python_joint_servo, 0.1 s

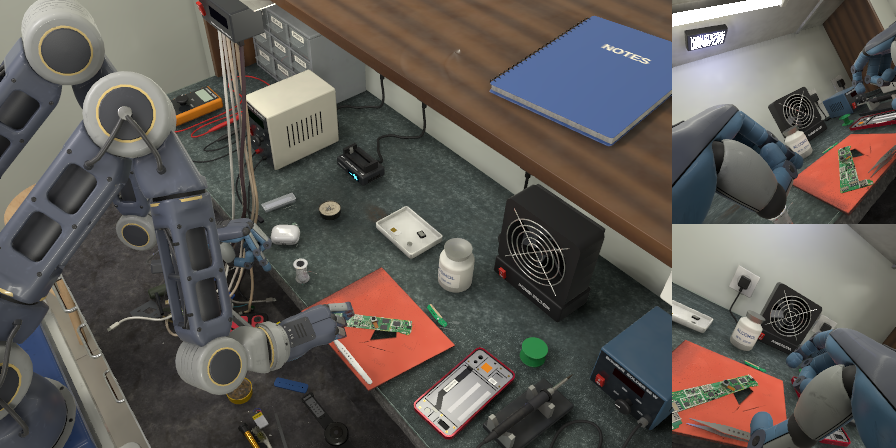R joints -17 53 -51 142 151 86 -122, 643 -251 1003, 53 24 -82, 83 -32 45, 35, tips 13 7 93, 12 72 94, 6 36 62, -8 34 55. L joints -2 46 10 138 -33 -79 14, 626 -88 1008, 33 -65 -68, -73 28 -63, 0, tips 18 -37 68, 14 -40 105, 5 -37 63, -8 -34 56. Torso joints 618. Camera 354 -766 1795, 37 61 -70, 82 -57 -6
right.servo_j([-0.289, 0.925, -0.892, 2.484, 2.637, 1.497, -2.121])
right.gripper.move(0.035)
right.move_thumb(0.013, 0.007, 0.093)
right.move_index(0.012, 0.072, 0.094)
right.move_middle(0.006, 0.036, 0.062)
right.move_ring(-0.008, 0.034, 0.055)
left.servo_j([-0.038, 0.796, 0.182, 2.416, -0.582, -1.384, 0.249])
left.gripper.move(0.000)
left.move_thumb(0.018, -0.037, 0.068)
left.move_index(0.014, -0.040, 0.105)
left.move_middle(0.005, -0.037, 0.063)
left.move_ring(-0.008, -0.034, 0.056)
torso.move(0.618)

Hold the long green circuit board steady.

finish()
